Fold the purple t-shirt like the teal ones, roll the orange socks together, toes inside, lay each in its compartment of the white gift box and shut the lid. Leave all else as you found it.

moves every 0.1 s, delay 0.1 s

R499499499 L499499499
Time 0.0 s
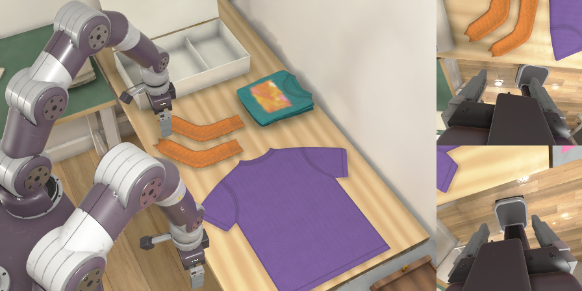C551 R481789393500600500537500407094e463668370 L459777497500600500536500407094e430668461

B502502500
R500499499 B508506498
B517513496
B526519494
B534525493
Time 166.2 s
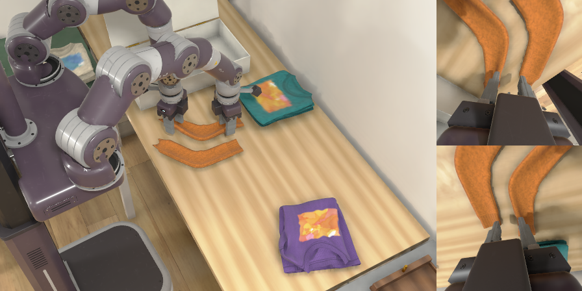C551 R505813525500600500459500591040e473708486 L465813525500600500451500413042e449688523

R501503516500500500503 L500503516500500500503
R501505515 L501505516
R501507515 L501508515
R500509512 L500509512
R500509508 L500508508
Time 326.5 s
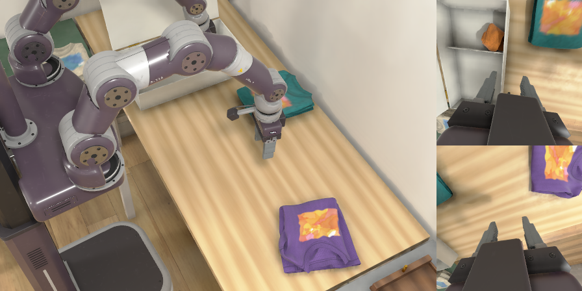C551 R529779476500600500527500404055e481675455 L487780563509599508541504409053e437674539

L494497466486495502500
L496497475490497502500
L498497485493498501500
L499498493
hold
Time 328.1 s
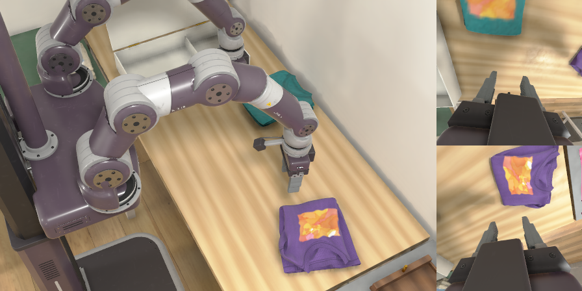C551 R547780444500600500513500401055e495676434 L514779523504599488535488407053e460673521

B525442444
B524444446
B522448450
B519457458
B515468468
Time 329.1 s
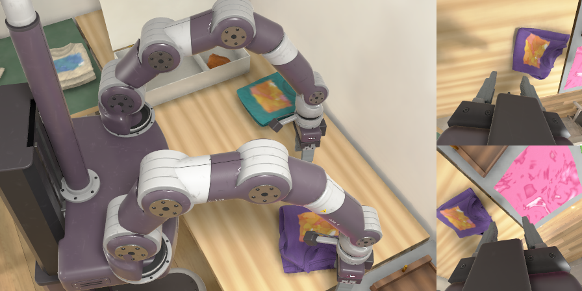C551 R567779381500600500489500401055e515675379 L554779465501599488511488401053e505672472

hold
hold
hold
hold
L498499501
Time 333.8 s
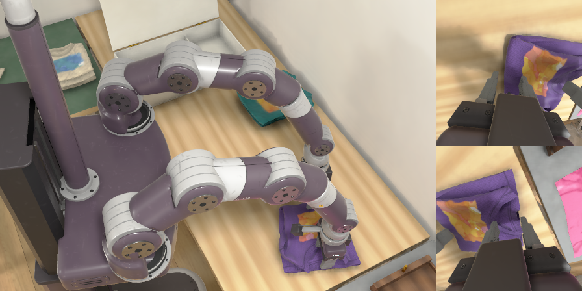C551 R567816414499600509511509401049e526705397 L562815455501599490511490401047e518704465

R499508500 L499509499
R499508499 L499509499
R499506500 L499506499
R499505500 L499505500
R499503500 L499504500
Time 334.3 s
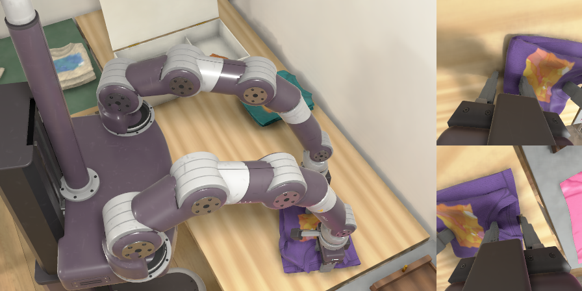C551 R567820414499600509511509401049e526708397 L562820455501599490511490401047e519708465

R498503500 L499503500
R499502500 L499502500
R499502500 L499502500
R499501500500499500497 L499502500
R499501500500499500509 L499502500
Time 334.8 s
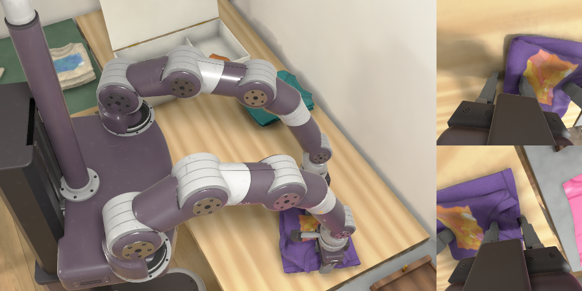C551 R567822414499600509511509401049e527709397 L562822455501599490511490401047e519710465

R499501500500500500500
L499501500
hold
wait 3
R499500500500500500497 L499501500500500500497
R499500501501500500493 L499500499500500500495
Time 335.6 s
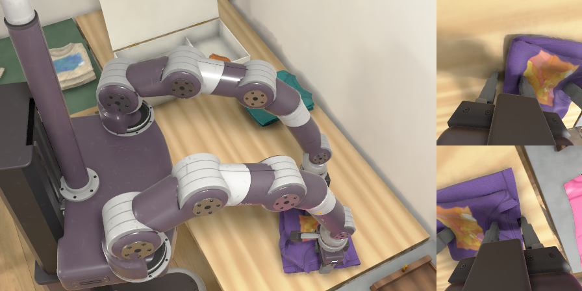C551 R567822414499600509511509401048e527710397 L562822455501599489511489401047e519710465

R499500502 L499500499
R499500502501500500497 L499500499500500500497
R499500502 L499501498
R499500501500500500497 L499501498499500500497
R499500502500500501500
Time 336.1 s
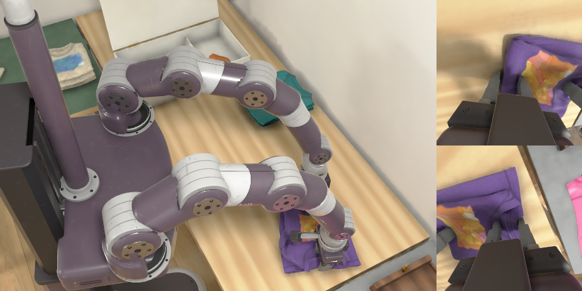C551 R567822414499599511512511401038e527710397 L562822454501599489511489401039e519710465

R499500502501500501497 L499500499499500500497
R499500502 L499500498
R498500502501500500497 L499500498499500500497
R498500502501500500500
R499500502501500500497 L499501499499500500497
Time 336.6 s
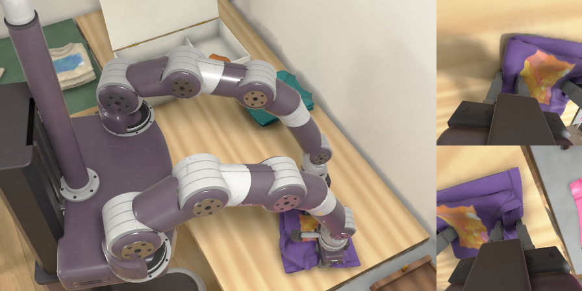C551 R567822415499599512511512401030e527710397 L562822453501599487511487402030e519710465

R499500502501500500500 L499501498498500500500
R499500502501500500497 L499500498498500500496
R499500502502500500500 L499500498
R498500501502500500497 L499501499499500500497
R498500502502500500500 L499501498498500499500
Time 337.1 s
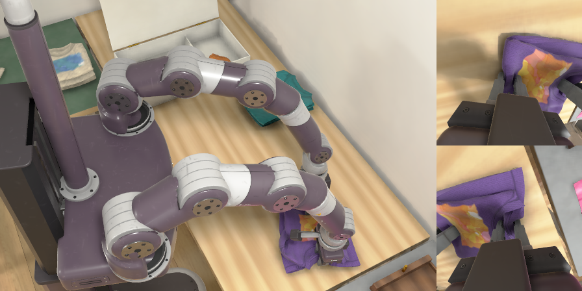C551 R567822416499599515512515402024e527711397 L563822452502599484511484402024e519711466

R499500502502500501497 L499501498497500499496
R499500502502500501500 L499500498497500500500
R499500501502500500497 L499500498498500500497
R499499502503500500500 L499501498497500500500
R499499502503500500497 L499501499497500500500
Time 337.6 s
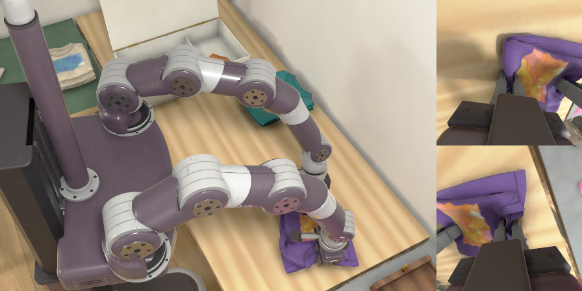C551 R567822417498598518511518402016e527711396 L563822451503598480511480403016e519711467

R499500501 L499501499498500500500
hold
hold
R499500500500500500494 L499500500500500500492
R499500500500500500494 L499500500500500500492
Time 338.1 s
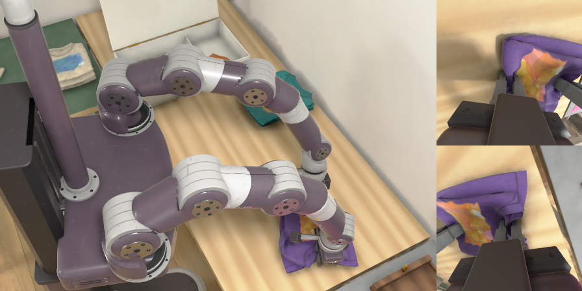C551 R567822418498598521511521403007e527711395 L563822451503597477511477403014e519711467

L498501500500500500495
L498502500500500500495
hold
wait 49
R499499501 L498501500
R499498501501500501500 L498500500
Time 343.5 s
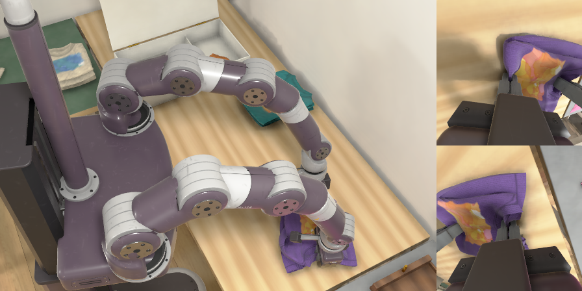C551 R567822418498598521511521403007e527711395 L563822451503597477511477403006e519711467

R499497501 L498499500499500500500
R500496501501500500500 L498498499
R499495501502500500500 L499496499498500500500
R499494501502500500500 L499495499498501500500
R499494502502500500500 L499494498498500500500
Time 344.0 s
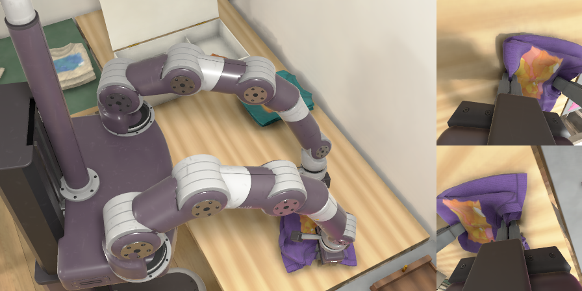C551 R567821418497597524511524404007e527710395 L563820450503597475511474404006e518710468

R499493502502500500500 L499493498498500500500
R499493502503500500500 L499492499497500500500
R498493501 L499492499
R498492501502500501500 L499492499498500500500
R499490501503500501500 L499491499498500500500
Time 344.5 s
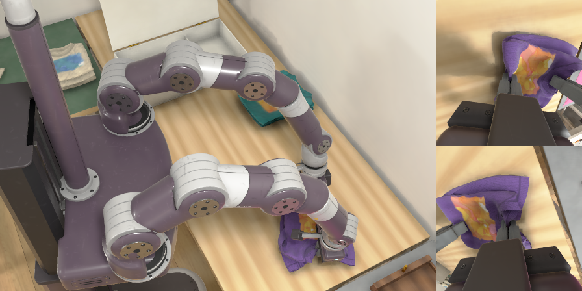C551 R566817419497596527511527404007e526708394 L563817450503596471511471405006e518708469

R500489502503500500500 L499489499497500499500
R499488502503500500500 L500488498497500499500
R499486502503500500500 L499487498497500500500
R499486501503500501500 L499486499497500500500
R499486501503500501500 L499486499497500500500
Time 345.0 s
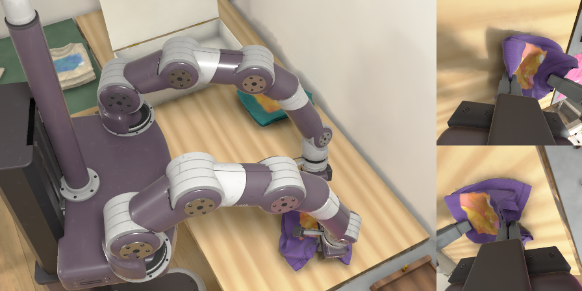C551 R567811420497595532511532406007e525704392 L563811449504594467511466406006e517703470

R498487502503500500500 L500487498
R499489502503500500500 L499488499498500500500
R499490501 L499490499
R499492500502500500500 L499492499498500500500
R499495500 L499495499
